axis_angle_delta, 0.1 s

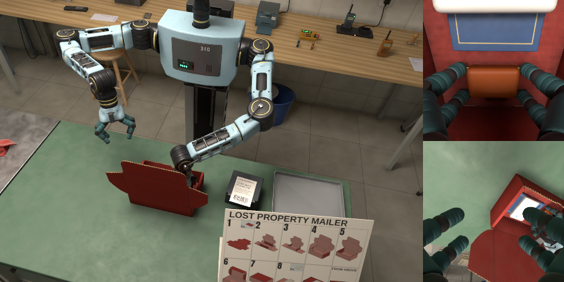R 462 -197 1020, 21 17 -96, -49 87 5, 60, tips 19 -38 120, 19 38 120, -19 37 120, -19 -38 120. L 522 60 839, 0 1 -100, -100 0 0, 59, tips 19 37 130, 19 -38 131, -19 -38 131, -19 37 131. Base. Camera 1163 267 1882, -66 -12 -74, -23 97 5

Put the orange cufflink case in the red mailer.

right gripper: 6.0; thumb: 0.0 0.0 0.0; index: 0.0 0.0 0.0; middle: 0.0 -0.1 0.0; ring: 0.0 0.0 0.0
left position: 0.0 0.0 0.0; gripper: 7.1; thumb: 0.0 0.6 0.0; index: 0.0 -0.6 0.0; middle: 0.0 -0.6 0.0; ring: 0.0 0.7 0.0
base: 0.0 0.0 0.0
